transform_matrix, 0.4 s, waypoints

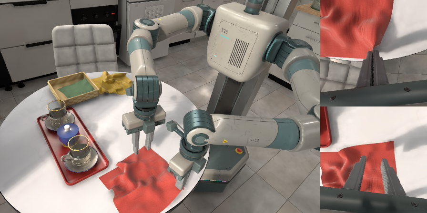R 717 73 795, 0 0 -100, -96 26 0, 35. L 705 251 779, 0 0 -100, -100 -9 0, 2. Camera 1058 428 1409, -58 -50 -64, -72 69 11
right matrix: -0.264 -0.965 -0.002 0.717 -0.965 0.264 0.000 0.073 0.001 0.002 -1.000 0.795; gripper: 0.035
left matrix: 0.086 -0.996 -0.002 0.705 -0.996 -0.086 -0.002 0.251 0.002 0.002 -1.000 0.779; gripper: 0.002

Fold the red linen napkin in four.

right matrix: -0.162 -0.987 -0.004 0.706 -0.987 0.162 -0.002 0.065 0.003 0.003 -1.000 0.786
left gripper: 0.005
